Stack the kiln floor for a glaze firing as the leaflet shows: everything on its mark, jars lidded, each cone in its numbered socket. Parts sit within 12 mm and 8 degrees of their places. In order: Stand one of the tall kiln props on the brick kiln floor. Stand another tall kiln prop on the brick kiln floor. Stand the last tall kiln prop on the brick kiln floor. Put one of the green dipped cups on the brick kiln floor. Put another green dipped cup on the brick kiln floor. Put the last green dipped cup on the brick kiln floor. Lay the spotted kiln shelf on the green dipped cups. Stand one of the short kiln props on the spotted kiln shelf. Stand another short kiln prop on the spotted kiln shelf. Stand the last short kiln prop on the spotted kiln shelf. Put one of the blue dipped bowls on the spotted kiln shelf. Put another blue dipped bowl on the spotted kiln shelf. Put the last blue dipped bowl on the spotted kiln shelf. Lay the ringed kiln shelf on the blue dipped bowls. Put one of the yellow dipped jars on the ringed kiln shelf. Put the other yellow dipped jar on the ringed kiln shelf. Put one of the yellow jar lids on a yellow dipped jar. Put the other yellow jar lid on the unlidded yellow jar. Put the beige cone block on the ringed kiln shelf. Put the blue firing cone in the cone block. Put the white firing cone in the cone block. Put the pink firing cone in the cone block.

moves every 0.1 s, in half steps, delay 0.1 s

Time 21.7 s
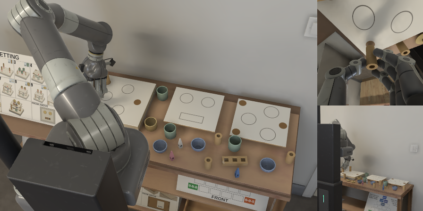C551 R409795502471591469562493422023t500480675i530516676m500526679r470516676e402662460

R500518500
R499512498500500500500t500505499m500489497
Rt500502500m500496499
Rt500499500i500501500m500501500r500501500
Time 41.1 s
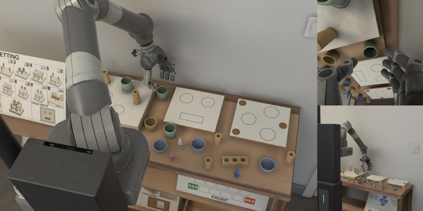C551 R483799520522596483560500580064t500455676i530543678m500543678r470542678e431663471

R502520499
R502540496
R500550497
R500548500
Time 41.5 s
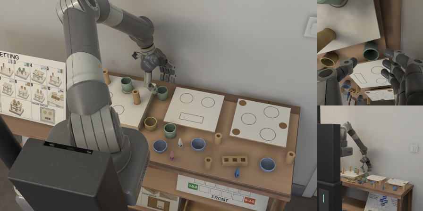C551 R483805520522596483560501580064t500455676i530543678m500543678r470542678e432669473

R500538500
R500526500
R500512500
R502504499
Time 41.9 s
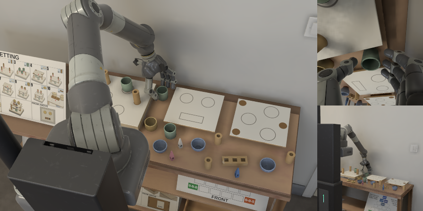C551 R483812520522596483560501580064t500455676i530543678m500543678r470542678e433674474

hold
R500500500t500504500i500496500m500496500r500496500
Rt500512500i500488500m500488500r500488500
Rt500512500m500488500
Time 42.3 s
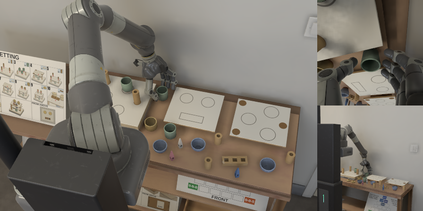C551 R483813520522596483560500580061t500457676i530541678m500541678r470541678e433674474

Rt500502500i500499500m500499500r500499500
Rt500505499i500498500m500498500r500498500
Rt500510497i500496499m500495498r500496499
R500496500t500514497i500492499m500492499r500492499
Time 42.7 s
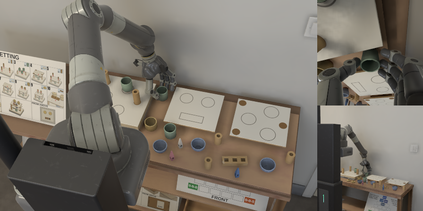C551 R483813520522596483560500580047t500465676i530534678m500535678r470534678e433674474

R500482500t500511497m500493498
R500464500t500509498i500496499m500490498r500496499
R500444500t500508498i500497499m500488497r500497499
R498428501r500498500
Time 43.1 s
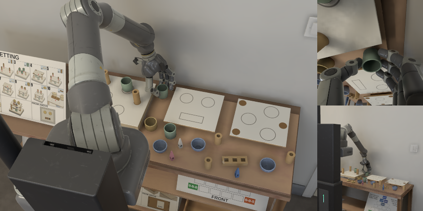C551 R483807520522596483560500580042t500470675i530527677m500535678r470527677e432668473

R489416499500504500500
R473412498499508498500t500507499
R446426499499516498500i500500501m500488498
R422446500497524500500t500506499m500489498e449476477
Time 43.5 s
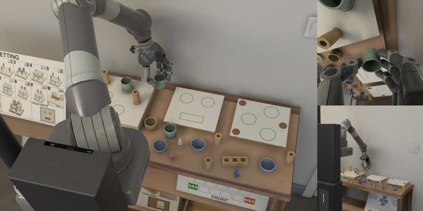C551 R479789520521596483564499577042t500470675i530526676m500535678r470525677e427655467

R406466500497528500500t500505499i500501501m500491499r500501500e444492480
R400480499498530501500t500503499i500501500r500502500e445500482
R399490497498530501500t500502500i500502501m500493499r500503501
R398496499498532501500t500501500i500503501
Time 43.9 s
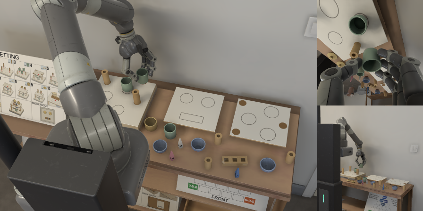C551 R458782519517596479579500561042t500469675i530527677m500535679r470526677e415654463

R398498499500532500500t500501500r500502501
R399504497500530500500m500494499
R402514498498528501500t500501500r500501500
R410526499498528501500m500495499r500501500
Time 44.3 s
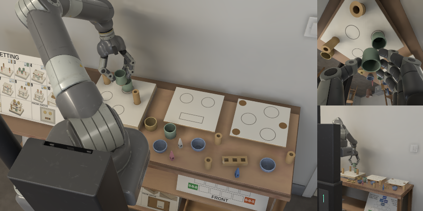C551 R435782518512596475591500541043t500468676i530529678m500534679r470528678e405657460

R429538500500522500500
R453546498501514502500t500502499
R476544498500508503500
R493534501
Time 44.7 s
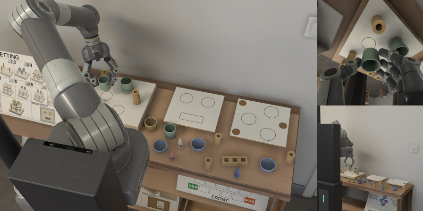C551 R421791518508596473596500527043t500467676i530529678m500534679r470529678e401665460

R500518500t500504499m500494499
R500506500t500506499i500499500r500499500
Rt500507498i500499499m500493498r500498499
hold
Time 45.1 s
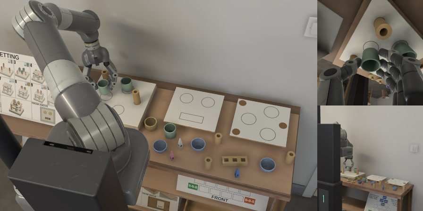C551 R421795518507596473596500527043t500467676i530529678m500534679r470529678e402667461

R500500500502500499500t500505499r500499500
R499510498503500498500
R499522498506500498500t500505499i500499500m500491498r500499500
R500526497t500506499
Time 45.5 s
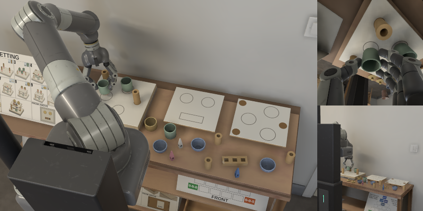C551 R421797518508596474596499527043t500468676i530528677m500534678r470528678e400668460

R500520500
R500516500t500505499m500493499
R500512500t500504499m500495499
R500506500t500501500m500498500
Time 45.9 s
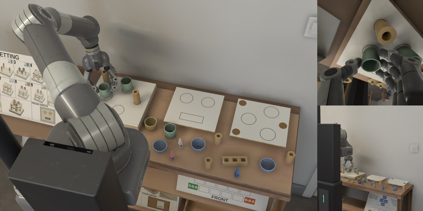C551 R421801518508597476596498527042t500468676i530527677m500534679r470527677e400670461

Rt500499500i500501500m500501500r500501500
Rt500498500i500503500m500502500r500503500
Rt500496500i500504500m500503500r500504500
Rt500495500i500505500m500504500r500505500
Rt500491500i500511501m500508500r500511501
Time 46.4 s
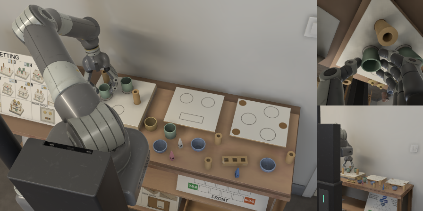C551 R421802518508597476596498527048t500465676i530530677m500537679r470530677e400670461

Rm500504500
Rr500508501
Ri500504500m500500499r500504500
hold
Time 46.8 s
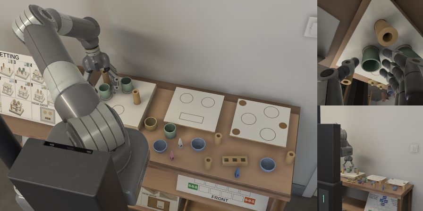C551 R421802518508597476596498527060t500458676i530540678m500541679r470540678e400670461

Rt500499500
R502496499t500497500i500502500m500502500r500502500
R502482499i500502500r500502500
R500462500
R503444498e493464485
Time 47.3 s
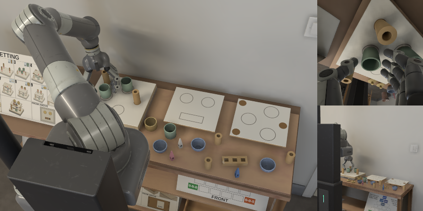C551 R421799518508597476596498527063t500456676i530542678m500543678r470542678e400667460

R509432493499504498500
R533436477499514498500
R559448462498524501500
R576470448498532501500
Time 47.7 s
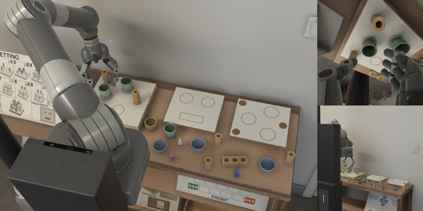C551 R425785514507597476598498520064t500455676i530543678m500543678r470542678e402655456

R583490443498534501500
R580504443497534500500
R583510443497534500500
R583514443498534501500e535494516
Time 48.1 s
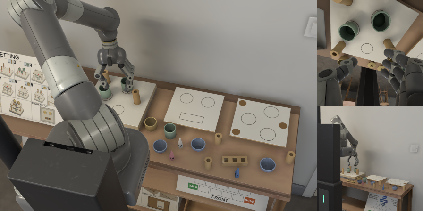C551 R443784502499597474600499494064t500455676i530543678m500543678r470542678e409649458

R584516442498534501500
R581516442498534501500
R581514442500534500500
R584514442499534498500
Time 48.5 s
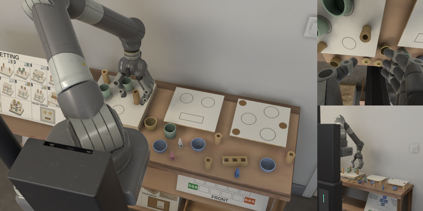C551 R461787490491596475595500468064t500455676i530543678m500543678r470542678e419648462

R584516442500534500500
R581520442500534500500
R578522444498534501500e560518522
R570524450498530501500
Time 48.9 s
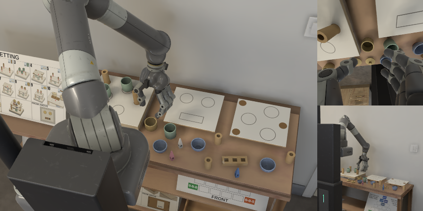C551 R480791477485596477583500444064t500455676i530543678m500543678r470542678e433650467

R559528459500524500500
R542530470500518500500
R524528482500510500500
R509518493
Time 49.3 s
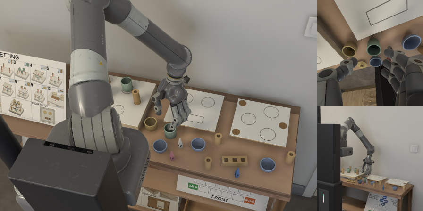C551 R491797469480596480572501430064t500455676i530543678m500543678r470542678e444656470

hold
hold
hold
R499520498
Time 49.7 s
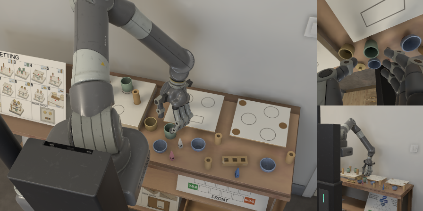C551 R492799469480596480572500430064t500455676i530543678m500543678r470542678e444656471

R499542498
R500550497500502500500
R500548500
R500538500
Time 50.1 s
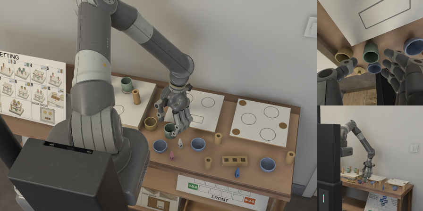C551 R492808468480596480571500430064t500455676i530543678m500543678r470542678e446664473

R499528498
R500514500
hold
hold
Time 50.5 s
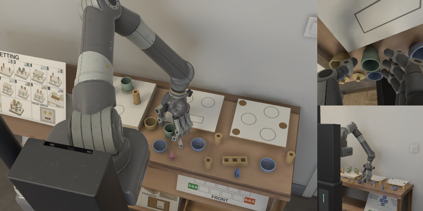C551 R492813468480596480571500430064t500455676i530543678m500543678r470542678e447667474

Rt500504500i500496500m500496500r500496500
Rt500512500i500488500m500488500r500488500
Rt500512500i500488500m500488500r500488500
Rt500502500i500499500m500499500r500499500
Rt500505498i500498499m500498499r500498499
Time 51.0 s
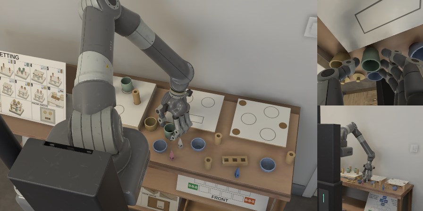C551 R492813468480596480571500430046t500464676i530533678m500533678r470532678e447667474

Rt500510497i500495499m500495499r500495499
R500496500t500514497i500492499m500491499r500492499
R500482500
R498462501i500496499m500490498r500496499
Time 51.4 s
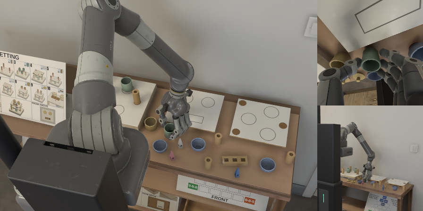C551 R492812468480596480571500430042t500469675i530529677m500535678r470528677e447665474

R488444504500498500500i500497499m500487497r500496499
R473432514e455450482
R444438529500496500500t500506499i500499500m500489498r500499500e434454478
R421450541499494498500t500505499m500490498
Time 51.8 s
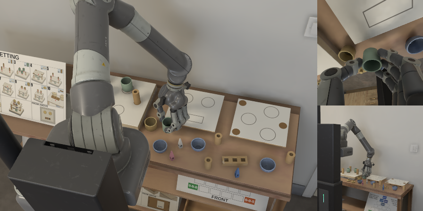C551 R487799471481596481572501430042t500470675i530526676m500535679r470525676e438655469

R408466548497494500500t500504500i500501501m500491499r500501501
R405480551498494501500t500503500r500502501
R404488552498492501500t500503500i500502501m500492499
R402492553500494500500t500502499m500493498r500502500
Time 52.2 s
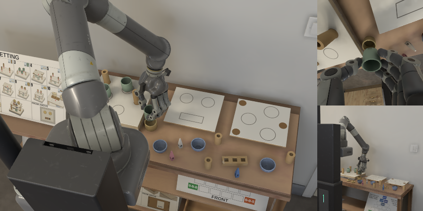C551 R467793481482596479575500434042t500469676i530526677m500534679r470526677e422650464

R402494551501494502500t500502499i500502500m500494498r500502500
R406496548501494502500t500501499r500502500
R416502545500494500500i500502500m500495499
R428508538500494500500t500504499i500499500m500494499
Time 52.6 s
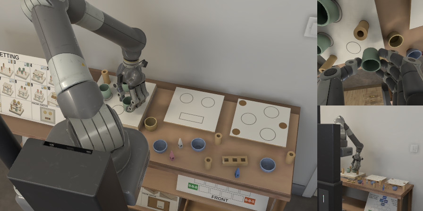C551 R446791492483596479578500438043t500467676i530528677m500533678r470528677e410652460

R450516527t500508499i500498500m500493499r500498500e475522497
R469518516t500512497i500496499m500491498r500496499e484522502
R488512507501500502500t500511497e495512504
Rt500508498i500498500e501502502
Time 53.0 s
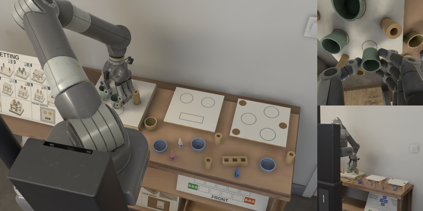C551 R436795497484596478580499440042t500469676i530526677m500534679r470526677e406656459

Rt500504499i500500501m500491498r500501500
Rt500502500i500502501m500492499r500502501
Rt500501500m500493499r500503501
Ri500502500
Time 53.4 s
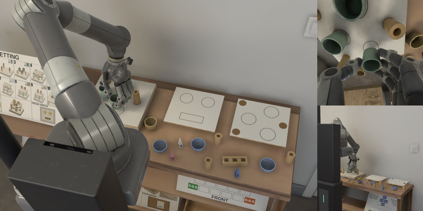C551 R436795497483596478580500439042t500469676i530526678m500534679r470526677e406656459

R500506500t500501500i500502500m500494499
R498518501499500496500i500502500r500502500
R497524502m500495499
R498524501
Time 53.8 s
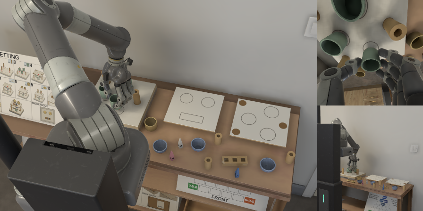C551 R435798497485596478580498440043t500467676i530528678m500534679r470528677e405659460

R500518500
R502514499t500503499m500494499r500499500
R500510500t500502499m500497499
Rt500500501m500501500r500499500
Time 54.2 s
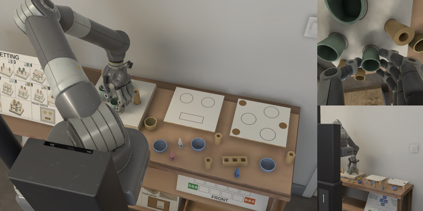C551 R435802497485596478580498439043t500467676i530529678m500534679r470529677e405661461

Rt500498500i500502500m500502500r500502500
Rt500496500i500503500m500503500r500504500
Rt500495500i500505500m500504500r500506500
Rt500492500i500509500m500507500r500509500
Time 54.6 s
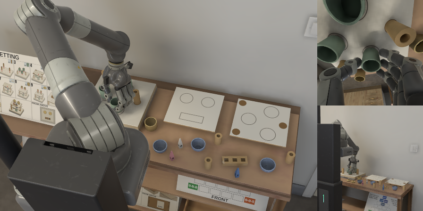C551 R435802498485596478580498439049t500464676i530531678m500537679r470531678e405661461

Rt500492499i500509500m500505499r500509500
Ri500507500
hold
Rm500499500
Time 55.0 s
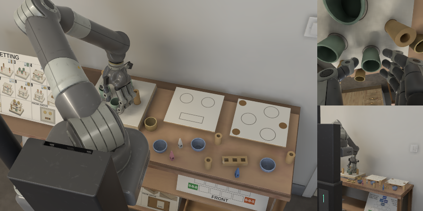C551 R435802498485596478580498439061t500457676i530540678m500542678r470540678e405661461

R500488500m500499500
R500470500
R502450499t500491500i500509500m500509500r500510500
R508434497499498498500t500483500i500518500m500517500r500518500
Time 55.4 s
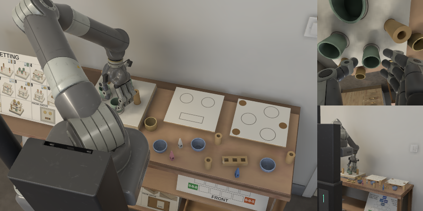C551 R435796498485596478580498439063t500456675i530542678m500542678r470542678e405656459

R528432496500490497500t500476500i500525500m500524500r500525500
R557442491502478499500t500472500i500525500m500524500r500527500
R583462486502470499500t500471500i500522500m500522500r500525500
R593484486503466498500t500473501i500523501m500523501r500525501e539484511
